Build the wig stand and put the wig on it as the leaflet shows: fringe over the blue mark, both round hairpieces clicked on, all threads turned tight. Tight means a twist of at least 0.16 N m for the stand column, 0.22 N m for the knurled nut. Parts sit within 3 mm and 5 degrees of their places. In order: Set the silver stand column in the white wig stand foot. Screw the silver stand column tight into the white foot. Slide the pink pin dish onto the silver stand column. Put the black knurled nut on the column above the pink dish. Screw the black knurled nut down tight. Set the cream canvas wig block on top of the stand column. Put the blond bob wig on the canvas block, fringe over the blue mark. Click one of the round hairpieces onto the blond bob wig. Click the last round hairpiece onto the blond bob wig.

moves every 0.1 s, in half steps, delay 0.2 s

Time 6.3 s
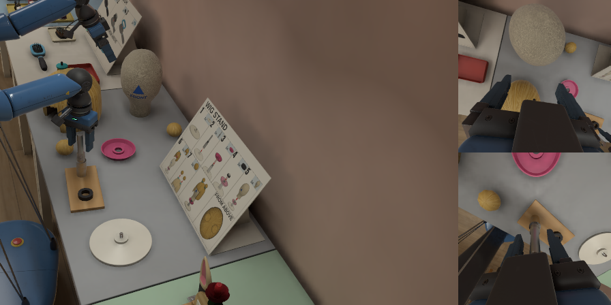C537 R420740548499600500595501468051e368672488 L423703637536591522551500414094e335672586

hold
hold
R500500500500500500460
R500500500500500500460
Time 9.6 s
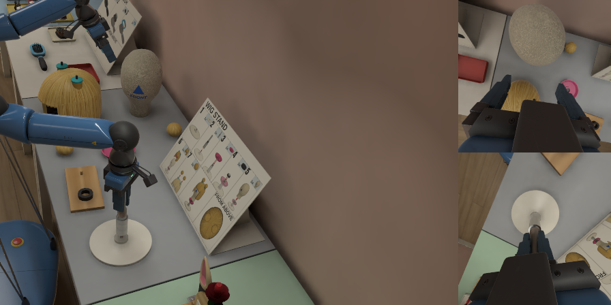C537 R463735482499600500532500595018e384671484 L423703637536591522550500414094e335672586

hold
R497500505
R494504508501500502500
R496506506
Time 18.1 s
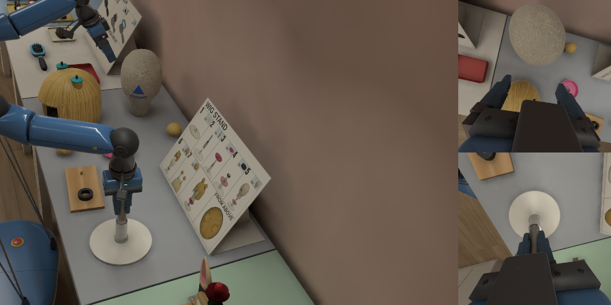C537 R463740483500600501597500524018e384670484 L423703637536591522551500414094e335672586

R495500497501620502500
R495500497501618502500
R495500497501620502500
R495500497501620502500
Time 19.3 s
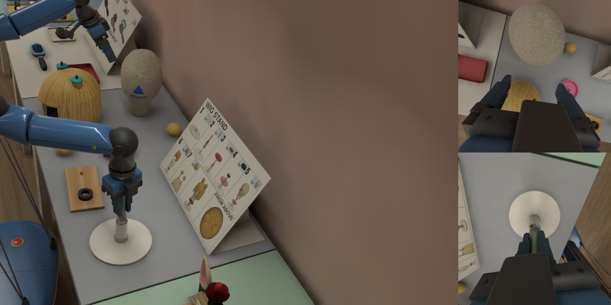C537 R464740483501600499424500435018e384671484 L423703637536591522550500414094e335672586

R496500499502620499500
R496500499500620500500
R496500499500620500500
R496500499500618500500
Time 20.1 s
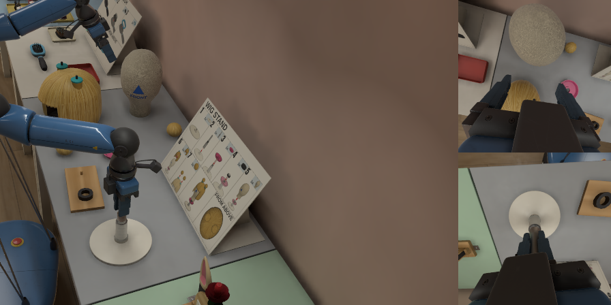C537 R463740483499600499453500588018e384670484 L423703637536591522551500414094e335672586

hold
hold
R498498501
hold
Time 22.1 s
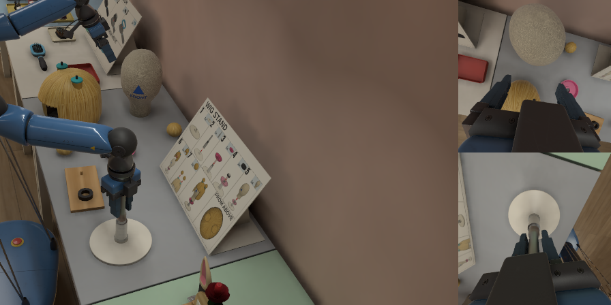C537 R463740483501600500446501416030e383671484 L423703637536591522551500414094e335672586

R500500500500384500500
R500498500500382500500
R500498500500382500500
R500500500500382500500
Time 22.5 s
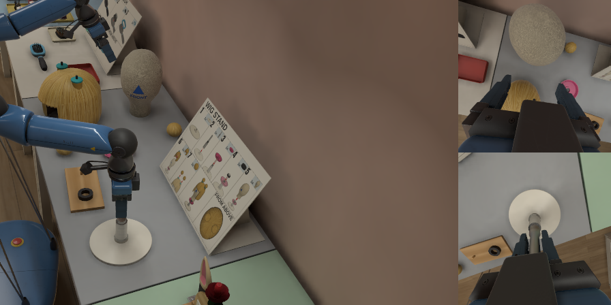C537 R463740483500600501531501405030e383671484 L423703637536591522551500414094e335672586

R498500501500384500500
R498500501500384500500
R499500498499382498500
R499500498499390498470
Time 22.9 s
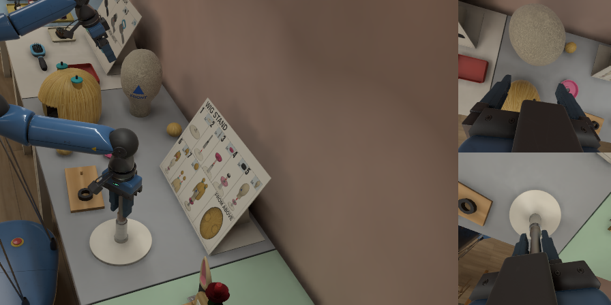C537 R463740483499600501594501465030e384670484 L423703637536591522551500414094e335672586

R498500501500432500500
hold
R500498500500496500500
hold
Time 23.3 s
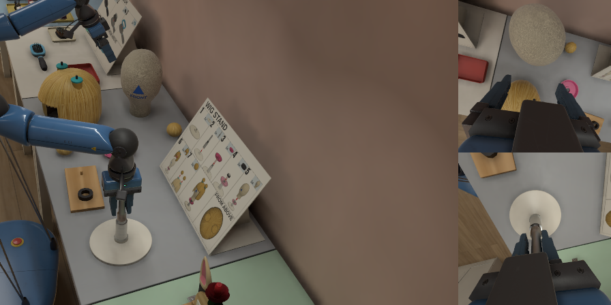C537 R463740483499600501593500537030e384670484 L423703637536591522551500414094e335672586

hold
R496500499500510500500
R496500499500552500500
R496500499500594500500
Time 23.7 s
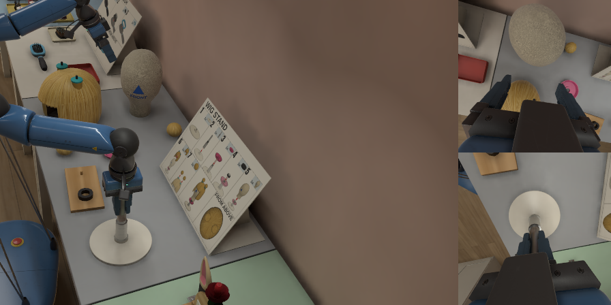C537 R463740483500600501592500539018e384670484 L423703637536591522551500414094e335672586

R496500499501614502500
R495500497501620502500
R495500497501620502500
R495500497501620502500
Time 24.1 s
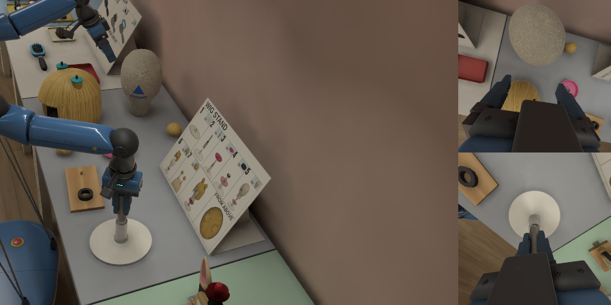C537 R463740483500600501598500481018e384670484 L423703637536591522551500414094e335672586

R495500497501620502500
R496500499501620502500
R496500499501618502500
R494500500500620500500
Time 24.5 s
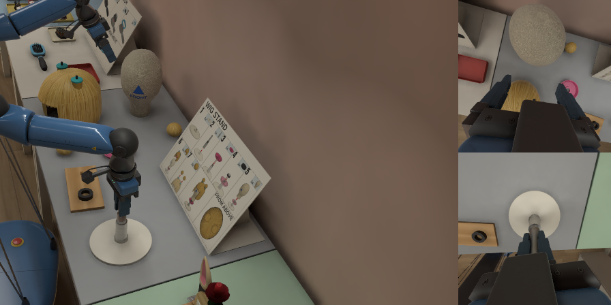C537 R464740483501600500546500411018e384671484 L423703637536591522551500414094e335672586

R494500500500620500500
R494500500502620499500
R494500500502620499500
R496500499500620500500
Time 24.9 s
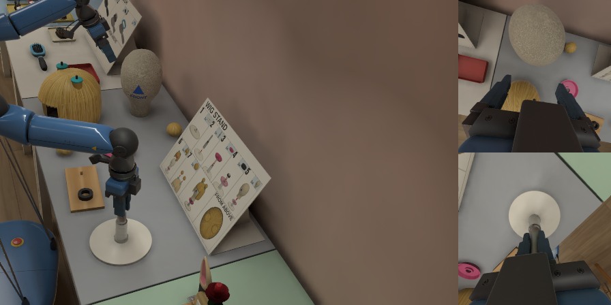C537 R464740483501600500460500408018e384671484 L423703637536591522550500414094e335672586

R496500499500618500500
R496500499500618500500
R496500499500620500500
R496500499500620500500
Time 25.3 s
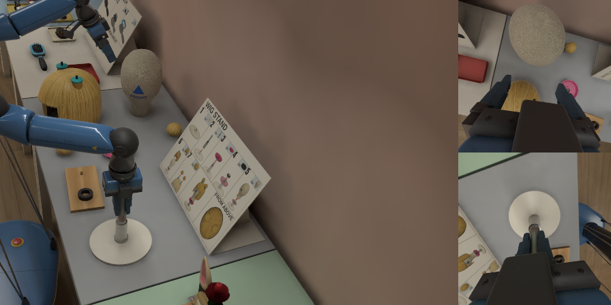C537 R463740483500600499404500474018e384670484 L423703637536591522550500414094e335672586

R496500499500620500500
R496500499500620500500
R496500499500620500500
R496500499500612500513
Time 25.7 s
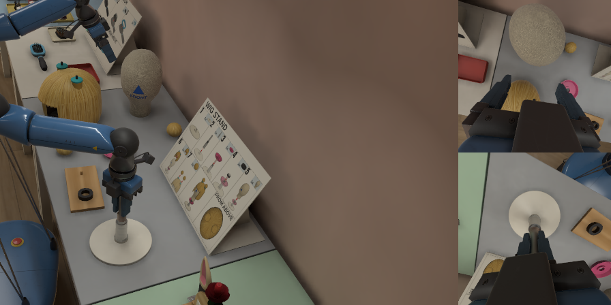C537 R463740483500600499419500559018e384670484 L423703637536591522551500414094e335672586

R496500499500570500500
hold
hold
R500498500499502498500
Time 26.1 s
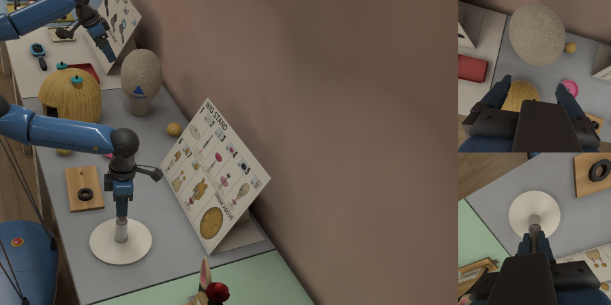C537 R463740483499600500477500597018e384670484 L423703637536591522551500414094e335672586

hold
hold
hold
hold
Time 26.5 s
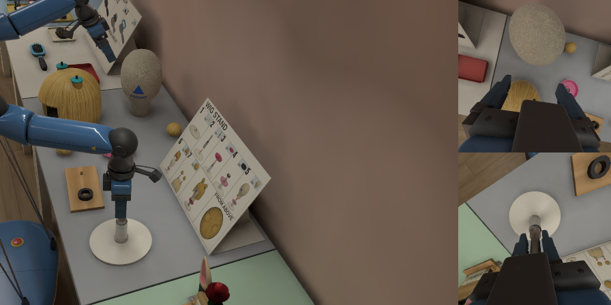C537 R463740483500600500482500598031e384671484 L423703637536591522550500414094e335672586

R500500500500450500500
R500500500500400500500
R500498500500384500500
R500498500500384500500
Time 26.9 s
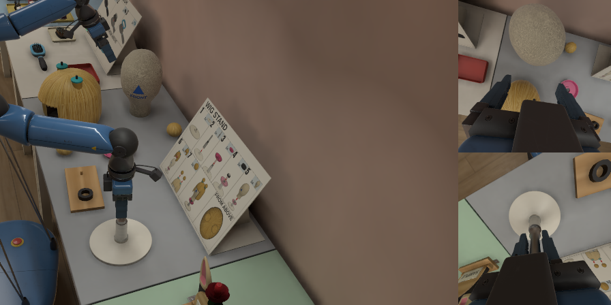C537 R463740483500600499468500595031e384671484 L423703637536591522551500414094e335672586

R500500500500382500500
R500500500500382500500
R500500500500384500500
R500500500500382500500
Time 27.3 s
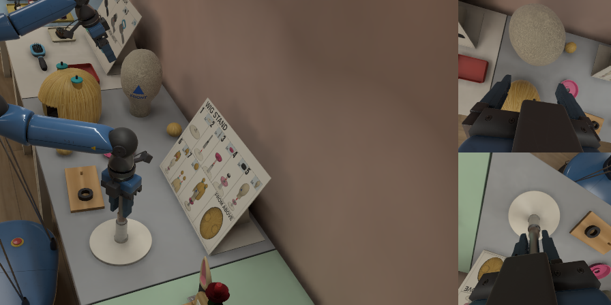C537 R463740483500600499406501534031e383671484 L423703637536591522551500414094e335672586

R500500500500382500500
R500498500500382500500
R500498500500382500500
R500500500500382500500
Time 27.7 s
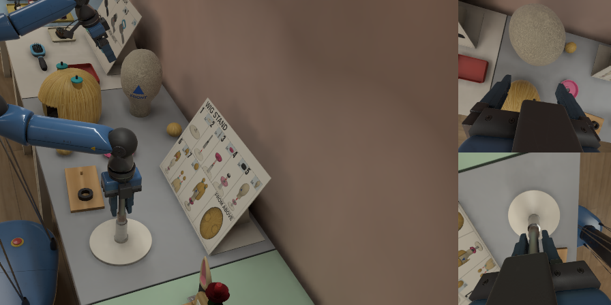C537 R463740483501600500409501458031e383671484 L423703637536591522551500414094e335672586

R500500500500384500500
R500500500500384500500
R500500500500382500500
R500500500500382500500
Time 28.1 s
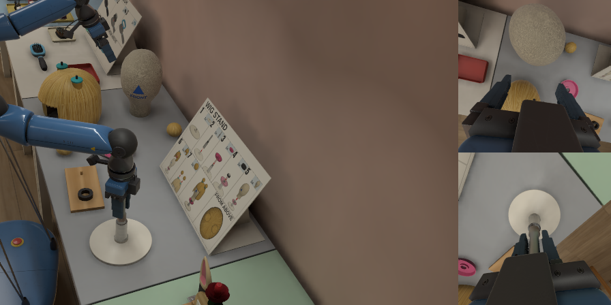C537 R463740483501600501476501403031e383671484 L423703637536591522551500414094e335672586

R498498501500382500500
R498498501500382500500
R500500500500382500500
R500500500500382500500
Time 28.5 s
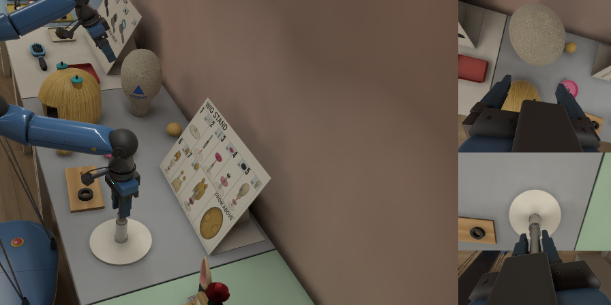C537 R463740483500600501569501428031e384671484 L423703637536591522551500414094e335672586

R499500498499382498500
R499500498499392498470
R498500501500434500500
R498498501500476500500
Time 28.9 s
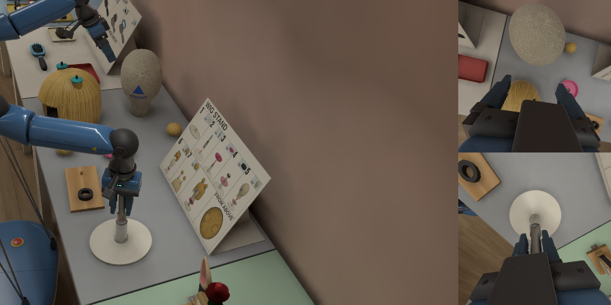C537 R463740483499600501600501498031e384670484 L423703637536591522551500414094e335672586

R500498500500496500500
hold
hold
R496500499501510502500
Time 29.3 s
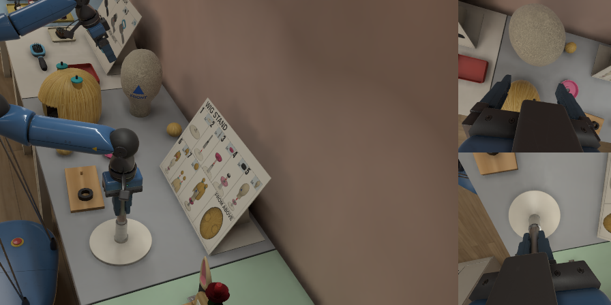C537 R463740483500600501592500539018e384670484 L423703637536591522551500414094e335672586

R496500499501550502500
R496500499501594502500
R496500499501616502500
R496500499501620502500
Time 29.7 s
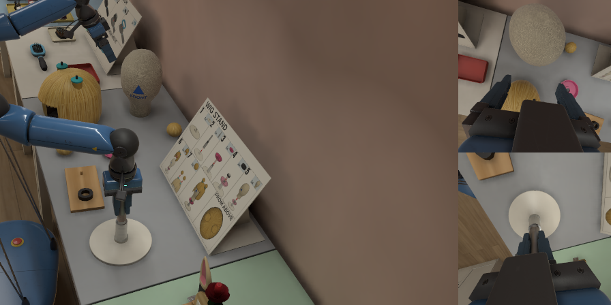C537 R463740483500600501597500524018e384670484 L423703637536591522551500414094e335672586

R496500499501620502500
R496500499501620502500
R496500499501620502500
R496500499500620500500
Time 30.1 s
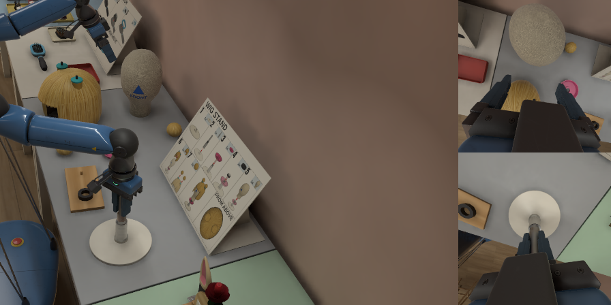C537 R463740483500600501580500440018e384670484 L423703637536591522551500414094e335672586

R496500499500620500500
R496500499502618499500
R496500499502618499500
R496500499500620500500
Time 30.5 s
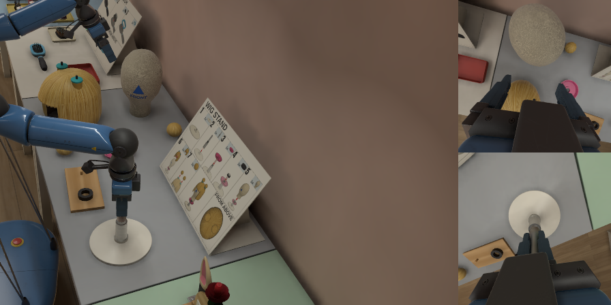C537 R464741483501600500503500400018e384671484 L423703637536591522551500414094e335672586

R496500499500620500500
R496500499500620500500
R496500499500620500500
R496500499500620500500
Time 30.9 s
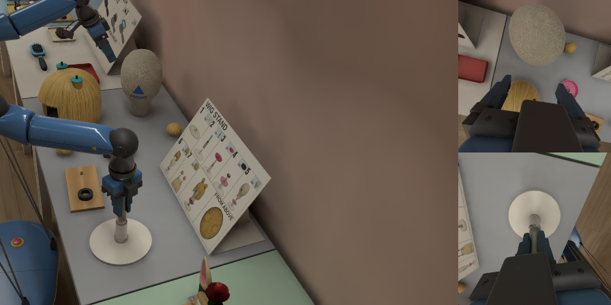C537 R463741483501600500424500435018e384671484 L423703637536591522550500414094e335672586

R496500499500620500500
R496500499500620500500
R496500499500620500500
R496500499500620500500
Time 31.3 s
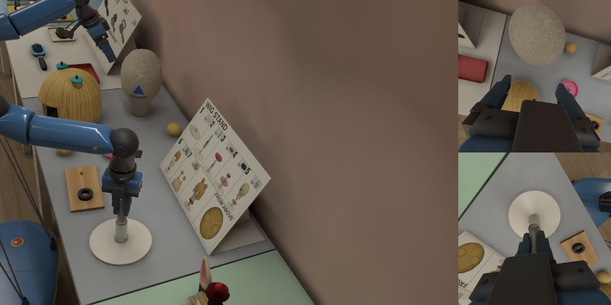C537 R463741483500600499402500518018e384670484 L423703637536591522551500414094e335672586

R496500499500620500500
R496500499500612500512
R496500499500570500500
hold
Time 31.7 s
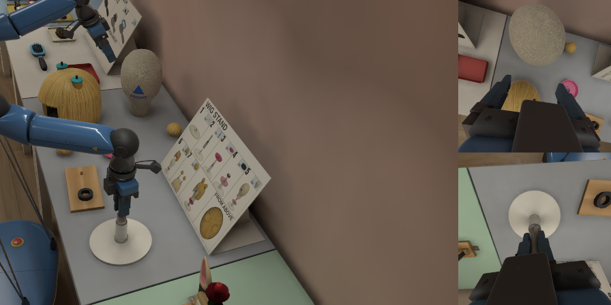C537 R463741483500600500453500588018e384670484 L423703637536591522551500414094e335672586

hold
R500498500500502500500
hold
hold
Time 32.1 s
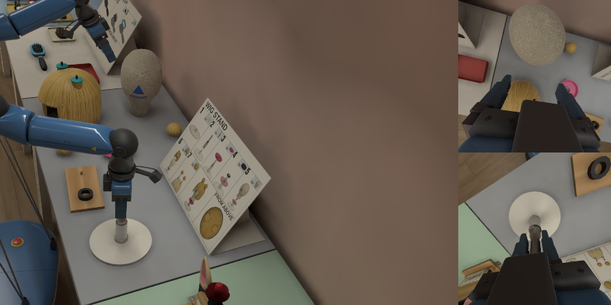C537 R463741483499600500482500598030e384670484 L423703637536591522550500414094e335672586

hold
hold
R500500500500452500500
R500500500500406500500
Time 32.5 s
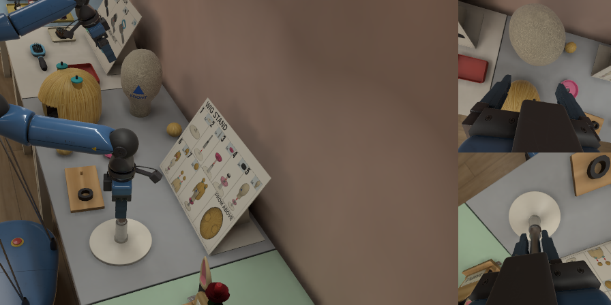C537 R463741483499600500482500598030e384670484 L423703637536591522550500414094e335672586

R500498500499392498500
R500498500499390498500
R500500500500388500500
R500500500500388500500
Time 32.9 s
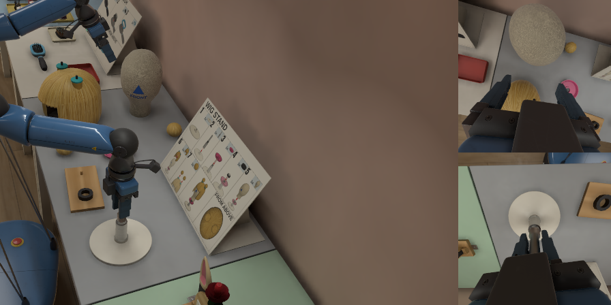C537 R463741483500600499433500574030e384671484 L423703637536591522551500414094e335672586

R500500500500388500500
R500500500500390500500
R500500500500390500500
R500500500500390500500
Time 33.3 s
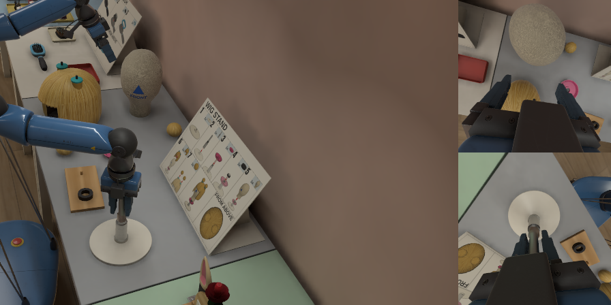C537 R463741483501600499400501498030e383671484 L423703637536591522551500414094e335672586

R500498500500388500500
R500498500500388500500
R500500500500390500500
R500500500500390500500
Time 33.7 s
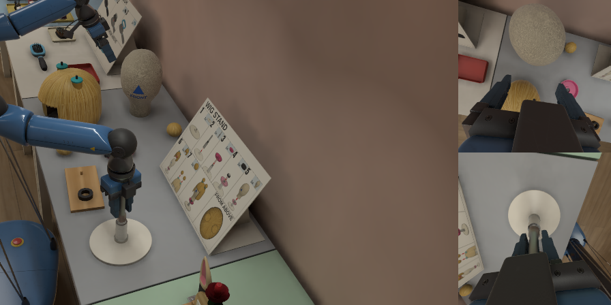C537 R463741483501600500435501424030e383671484 L423703637536591522551500414094e335672586

R500500500500390500500
R500500500500388500500
R500500500500388500500
R500498500500390500500
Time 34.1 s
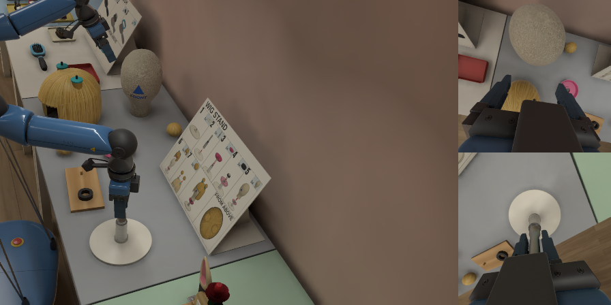C537 R463741483501600501513501401030e383671484 L423703637536591522551500414094e335672586

R500498500499390498500
R498500501499388498500
R497500499498388501500
R499500498498390501500
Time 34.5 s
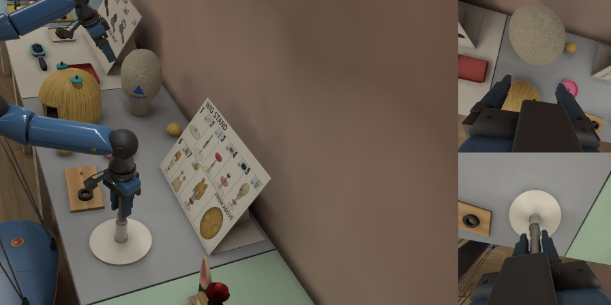C537 R463741483500600501583501444030e384670484 L423703637536591522551500414094e335672586

R500500500500390500500
R500500500500396500470
R500498500500436500500
hold
